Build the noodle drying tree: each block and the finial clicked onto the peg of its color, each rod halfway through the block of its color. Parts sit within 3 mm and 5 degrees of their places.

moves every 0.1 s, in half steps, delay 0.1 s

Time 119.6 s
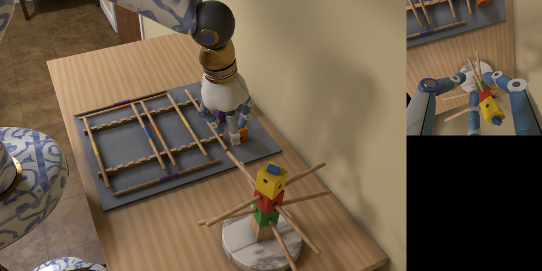C543 R515641401517598507593486467030t500477647i520512647m480512647e428554401

R442552602491462508500t500503500i498499500m503498500
R447554601492462506500t500504500i497498500m503498500
R450556604492464506500t500504499i495497498m505497498
R454558603494464507500t500499500i501500500m499500500
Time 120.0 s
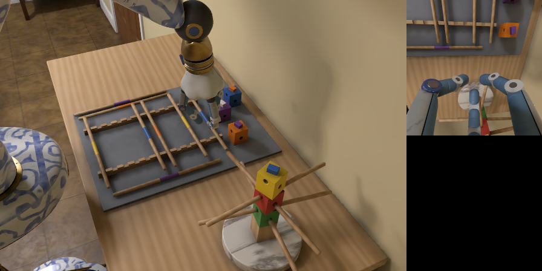C543 R504652423511599505599489494021t500481646i516509646m484509646e424553408

R459562603493466508500t500502499i497499499m503499499
R463564604496466507500t500498501i503502502m497502502
R467566603496468507500t500501500i499499500m501500500
R472568602496470505500t500504499i495497498m505497498
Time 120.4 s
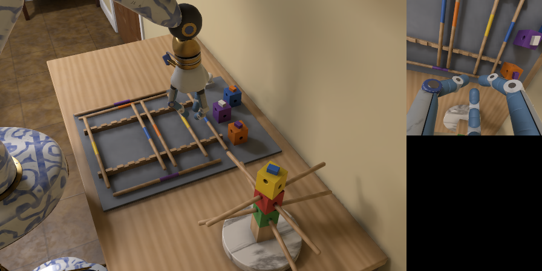C543 R495665445505600502598495519018t500482645i514509645m485509645e427558418

R477572598496474505500t500507498i491495496m509495496
R482574587499478504500t500498502i503502502m497501502
R488568569501484504500t500496502
R494554542501488502500
